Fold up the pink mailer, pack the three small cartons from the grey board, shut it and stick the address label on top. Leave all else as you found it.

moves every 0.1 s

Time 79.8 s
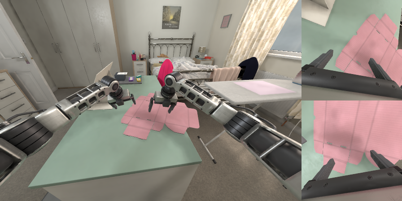C532 R513592368478596519597519515110e574560308 L461591382510587549597481515110e422553292 E492532

R500510500500500500460 L500511500499500500460
R500521500500500500460 L500521500499500500460
R500526500500500500460 L500526500500500500460
R500524500500500500460 L500524500501500500460
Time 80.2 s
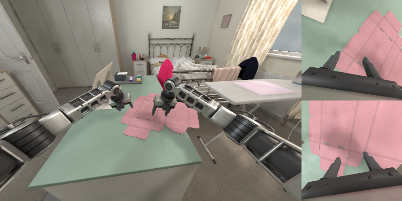C532 R513599368478596519597519515056e574563307 L461599382510587548597481515070e423556292 E492532

R500524500500500500460 L500524500500500500460e501507497
R500524500500500500470 L500523500500500500460
R500520500 L500520500
R500517500 L500517500
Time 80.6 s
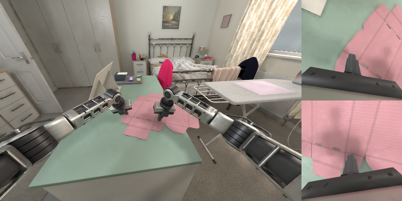C532 R513609368478596519597519515000e574567305 L461608382510587549597481515000e424560291 E492532

R500515500 L500515500
R502514500 L501515497499500500500
R509509499497500500500 L506509485493502499500
R518504497495499500500 L512505471487503497500
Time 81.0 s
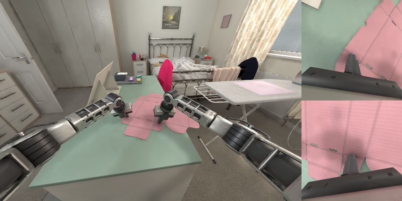C532 R514614368477596518597520515000e574569304 L462613380511588546597481514000e424562291 E492532

R524504498494499499500 L517506463483504496500
R524505498494500499500 L519506462483504497500
R523505500495500499500 L520506464483503497500
R521505501496500499500 L521506465484503498500
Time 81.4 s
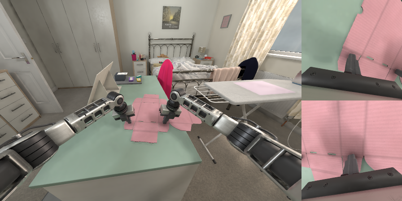C532 R523614367477597511597521515000e578568304 L469613366517595525597479514000e424563290 E492532

R520505503 L523506466486503498500e504501501
R519505504500501499500 L524506467488503499500
R518504504501501499500 L525506468492502499500
R517504505502501499500 L525505470496501500500
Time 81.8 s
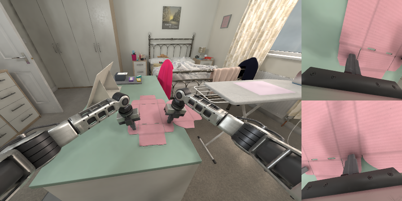C532 R529614369477597510597521514000e581568303 L479614353519598510597480514000e425564290 E492532

R515504506503501498500 L526505472499501501500
R513504507503502498500 L527505474501501501500
R511504508503502499500 L528505475502500501500
R509504509503501499500 L528505477502499502500
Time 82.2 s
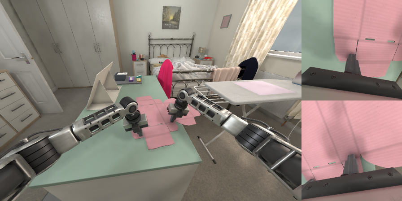C532 R534614371479597515597519513000e583568302 L489614343517598513597481513000e425567289 E492532

R507504509504501498500 L528505478501500502500
R505504509504501498500 L528505480501500502500
R503504509504501498500 L528504483502500502500
R501504510504501498500 L528503485502500502500
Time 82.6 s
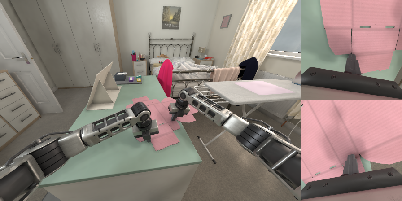C532 R536614375481596521598516513000e583567302 L500614335513598516598485513000e431569289 E492532

R499504510505501497500 L527502488502500502500
R497504509505501497500 L526503489501500503500
R495504508504500498500 L526503491501500503500e523497504
R493504508503500498500 L524503492501500503500
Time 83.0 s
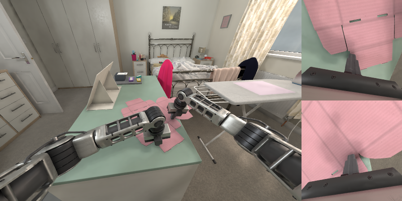C532 R535614378485595527598512513000e582567303 L511614330509598519599489513000e441568291 E492532

L515504496
L506504498
R499504500500500500500
hold
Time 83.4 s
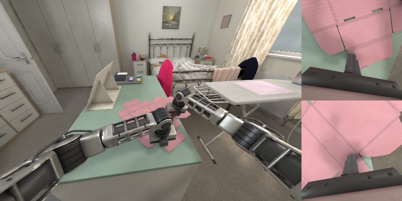C532 R534613379487595529599510513000e580567303 L515614329507598520599490513000e444568291 E492532

hold
R499492500 L501492500
R499482500 L498481503
R500483500500500501500 L484482517503499499500
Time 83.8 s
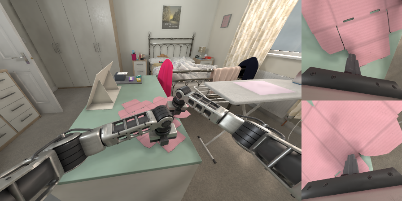C532 R534610379487595529599510513000e581566303 L514610329507598519599490513000e444566292 E492532

R499493498500500502500 L468493530506498499500
R499499497499499502500 L461499538507498499500
R499500496499499502500 L460500539507499499500
R500500497499500502500 L460499538507499499500e474493498
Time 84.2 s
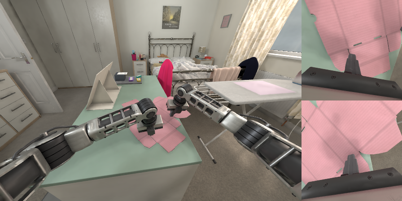C532 R534608378484595528598513514000e582566303 L500608343508596528598487514000e433565291 E492532

R500500497499500502500 L460499538507499499500
R500500497 L460500538507499499500
R500501496499499502500 L461500538507498499500
R500501497 L461500538507498499500
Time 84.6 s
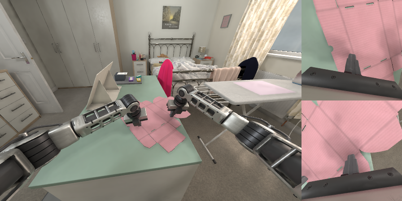C532 R534608376481595527598515514000e583566302 L483608360509592538598484514000e424563290 E492532

R500500497499500502500 L461499538508499499500
R499500497499500502500 L460499538508499500500
R499500497499500502500 L460499538507498499500
R499500497499499502500 L461499538507498499500
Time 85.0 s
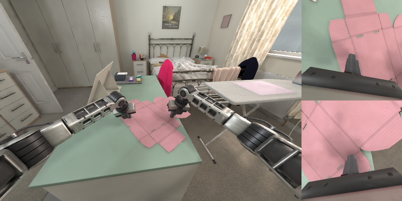C532 R533608375479594525597518514000e584567301 L465608376509587548597482514000e421562289 E492532

R500501497 L463500535507499499500e500493503
R500507498 L478505521
R500512499 L492512507502499500500
R500516500 L501515501
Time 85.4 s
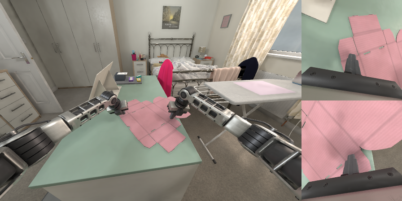C532 R533611374477594525597519515000e584568301 L455610386510584553597480514000e422561290 E492532

R501515501500500501500 L501515497499500500500
R500509503 L500510485494502499500
R501505506 L499506471487503498500
R501505508499501500500 L499508463483504497500
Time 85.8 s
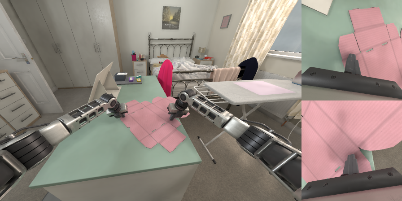C532 R533614376476594525597521515000e583569301 L455613381512588547597479514000e419562289 E492532

R500505509500501500500 L500508461483504497500
R498505510501501500500 L502508460484503498500
R497505510502501500500 L503507461484503499500
R495505509503501500500 L504507461484503499500e490500495
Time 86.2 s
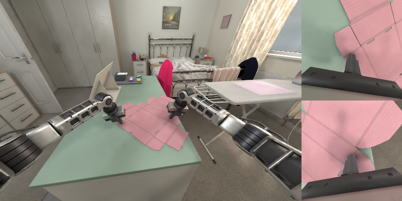C532 R533613379476594526597521514000e581568302 L456614365517595526597479514000e414563286 E492532

R494505508503501500500 L505507462486503499500
R492505508503501500500 L506507462489503499500
R491505507503501499500 L508506462492502500500
R489505506503501499500 L509506462496501501500
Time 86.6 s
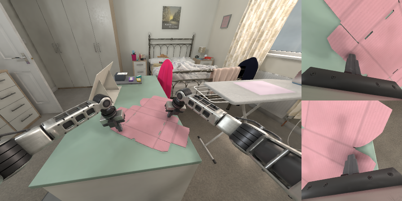C532 R530613382477592531597520514000e578568303 L458614350519598512597480513000e409563283 E492532

R488505506503501499500 L510506463499500502500
R486505505503501499500 L512505464501500502500
R485505504502501499500 L513505464501500502500
R484506503502501499500e489499505 L514506465501500502500
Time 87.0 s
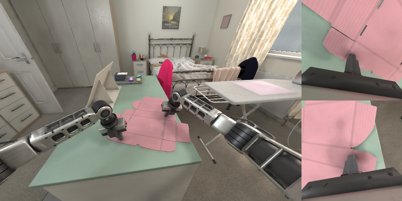C532 R525613384479591535598518513000e575568304 L463614336516598514598482513000e403566277 E492532

R483506503501500498500 L515506466501500502500
R482506501501500498500 L517506467501500502500
R481506500501500498500 L517506469500499502500e501504498
R479506499500500498500 L519506469500500503500
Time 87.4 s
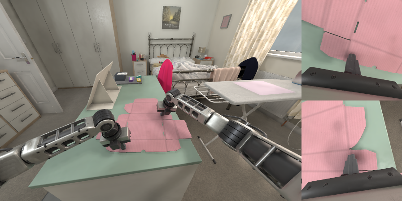C532 R518613385482591538598514513000e570568306 L469614323512598518598485513000e402568275 E492532

R479506498500500498500 L520506471500500503500
R478506496500500498500 L521506472500500502500
R479506495499500498500 L519506474499500502500
R485506496 L513506482499500501500
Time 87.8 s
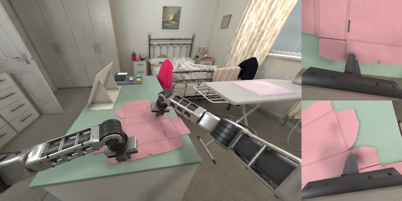C532 R510613384485591539599511513000e563567307 L477614313508598520599489513000e406570277 E492532

hold
hold
hold
R498494498 L502494498
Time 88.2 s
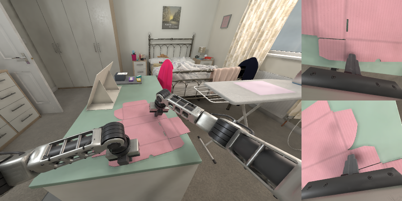C532 R509613384485591539599510513000e563567307 L478614311507598521599490513000e407571277 E492532

R499484496 L499484500
R508483486496499501500 L483484512498500498500
R516493473491498501500 L466493523496500497500
R520501468489498501500 L459499529495501497500
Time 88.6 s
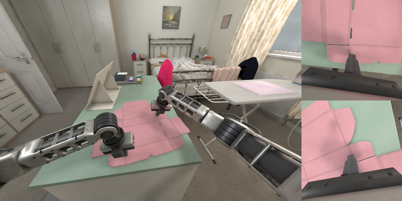C532 R512608378484593532598512514000e568567307 L471609316510598517598488513000e402567275 E492532

R520502467489498501500 L458500530495501497500
R520501466489498501500e527503490 L458500530495500496500
R520501465489498502500e526502490 L458500530495500496500
R520501465488498502500e525503489 L458500530495501497500
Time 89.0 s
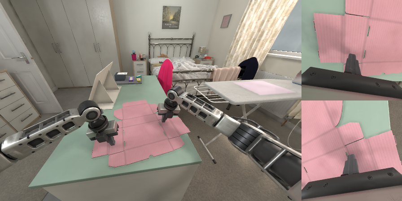C532 R520609363481597517598516514000e579569302 L453609328516598509598483514000e396564271 E492532

R521501466488498501500 L459500530495501497500
R520501466489498501500 L459501530496500497500
R519502468490498501500 L461501528496500497500
R512507479493499501500 L476506517
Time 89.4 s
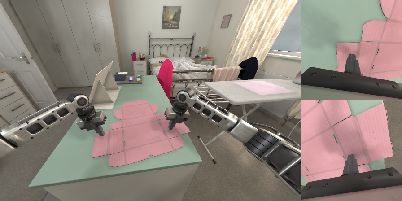C532 R529609349479598502597520514000e589570297 L436609341521598502597479514000e396560274 E492532

R504513492 L492512506
R501515499 L499516501
R499514498 L499515499
R496509487 L497510491
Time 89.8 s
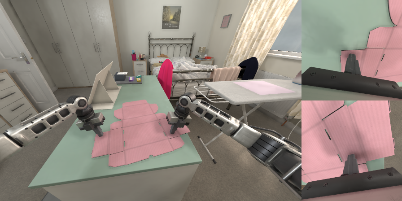C532 R530614347479598500597521514000e590572295 L433614343521598501597479514000e397562274 E492532

R492506474 L493506482499500500500e486499486
R489506466 L489506477
R488506465499500500500 L488506476
R488506465499500500500 L489506476497500501500
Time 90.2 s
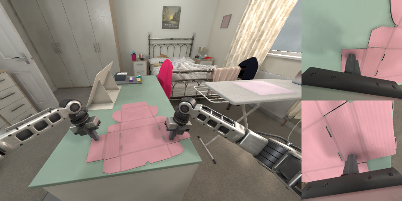C532 R526614336479598501597521514000e593574292 L430614336521598502597479514000e391561268 E492532

R488506465 L489506475
R488506465499499500500 L489506476497500500500
R489506466 L490506477
R493506477 L494506484
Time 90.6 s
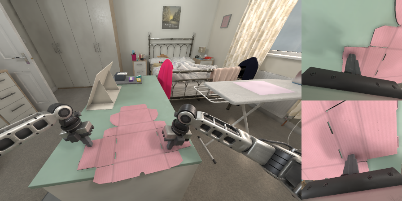C532 R522614323479598502597520515000e595577288 L426614327521598501597479514000e385561260 E492532

R497506490
hold
hold
R499493497 L499493497
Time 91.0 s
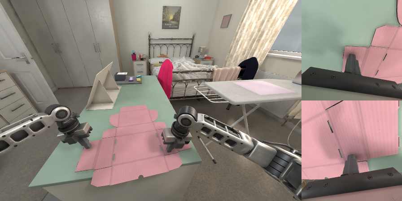C532 R522614322479598502597521515000e595577288 L425614326521598500597479514000e385561259 E492532

R499483499500499500500 L502483496
R499484512506496503500 L518484490500499500500
R500493523510493507500 L534493481500499501500
R502499530513491509500 L542500476500499501500
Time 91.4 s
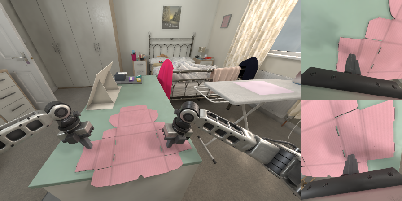C532 R521609326474596507595524522000e596575288 L432609321520598500597480515000e385560259 E492532

R502499531514490509500 L543501475501499501500
R501499530514490508500 L543501475501499501500
R501498530514490508500 L543501476500498500500
R501499529514490509500 L542501476500498500500
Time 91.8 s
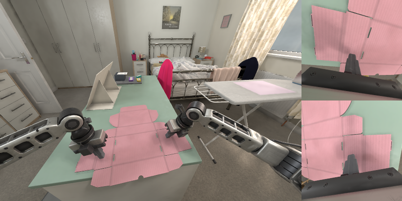C532 R522608339460589521587529541000e600575285 L451609310519598501597481517000e388564261 E492532

R501498529514490509500 L542500475e514508514
R501498529514491508500 L543500475501499501500
R500498529514491508500 L543500477
R501498529514490509500 L543501476500499500500
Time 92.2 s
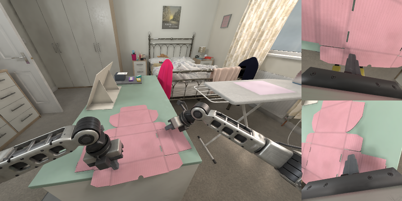C532 R522607351446578532576529559000e602575283 L469609300517598503597482518000e395568268 E492532

R501497528514490509500 L539501477500499500500
R501497528514490509500 L524500486
R500498528514490508500 L509500495
R501498528514490508500 L500500500500500500500
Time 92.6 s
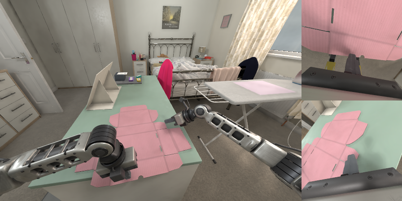C532 R522606364431563537562525575000e599578283 L480609294517598503597483519000e403572273 E492532

R501497527514490508500
R501496527514491509500
R501497527514490508500
R502497527514490508500
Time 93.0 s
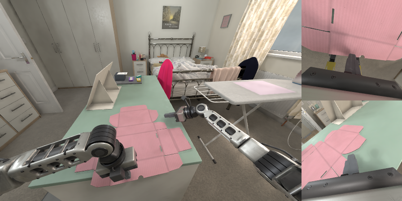C532 R523605375419546536547515587000e591581287 L480609294517598503597483519000e403572273 E492532

R502497526514490508500
R501498524513492507500
R501498522512493506500
R501498516509494505500 L500503500
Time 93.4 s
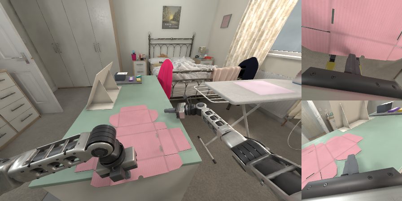C532 R523604386410529532534503594000e578579297 L480609294517598503597483519000e403572273 E492532

R500499508 L500508500
L500512499
L500512500
R501501500 L500512500
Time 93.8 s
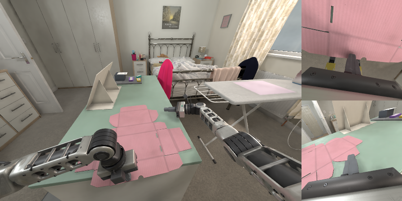C532 R523603388408526531532500595000e574576300 L480613294517598503597483519000e403573272 E492532

R501501500500500500500 L500513500
L500512500
L500511500
R499496501
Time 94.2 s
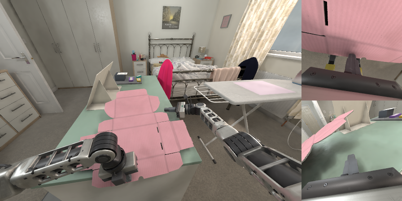C532 R524604388408526531532500595000e574576300 L480616294517598504597482519000e403574271 E492532

R497485500
R488482498
R473489495500499500500
R461498493500498500500e492506498
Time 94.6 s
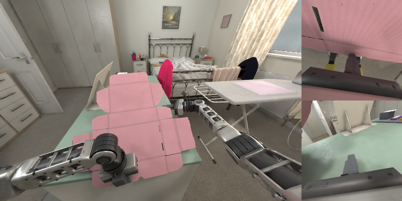C532 R518598387408526530531500595000e575577299 L480617293517598503597483519000e403575271 E492532

R457500493
R458501493500499500500
R458501493500498500500
R466500495 L500498502
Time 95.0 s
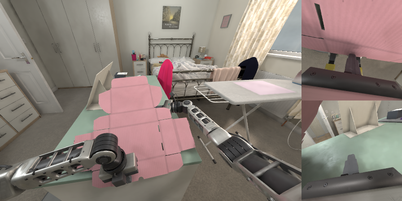C532 R500598383408526528529500596000e569580299 L480617293517598503597482519000e403575271 E492532

R483499498 L500490502
L500482502
L500479501
L498482505503499499500
